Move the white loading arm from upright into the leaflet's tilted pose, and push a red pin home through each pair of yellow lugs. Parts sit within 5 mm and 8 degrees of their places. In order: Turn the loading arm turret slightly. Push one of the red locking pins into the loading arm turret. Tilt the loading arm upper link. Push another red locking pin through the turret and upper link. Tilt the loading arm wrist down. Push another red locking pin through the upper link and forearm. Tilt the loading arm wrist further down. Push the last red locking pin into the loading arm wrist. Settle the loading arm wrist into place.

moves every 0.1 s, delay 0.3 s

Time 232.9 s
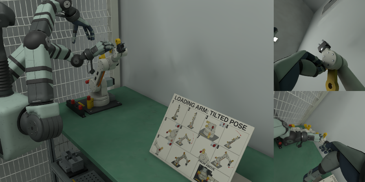C522 R436574596500600500563500578081t513490603i518589604m503590605r489590602e410559514 L468594640580499560458570558000t513465604i520458605m505459605r491466551e382580582

L506519490515501512500e498501505
L506519491515500512500e497501505
L505519492516500512500e497500504
L505520493516500512500e497500503
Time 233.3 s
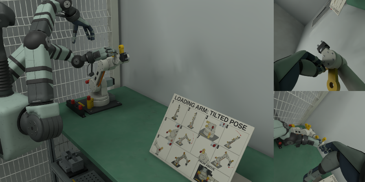C522 R436574596500600500563500578081t513490603i518589604m503590605r489590602e410559514 L471601635580500560448547571000t513465604i520458605m505459605r491466551e381580584

L504521494515500512500e499501502
L503522495515500512500e501501500
L503524495515500512500e501501500
L502524496514500511500e501502502
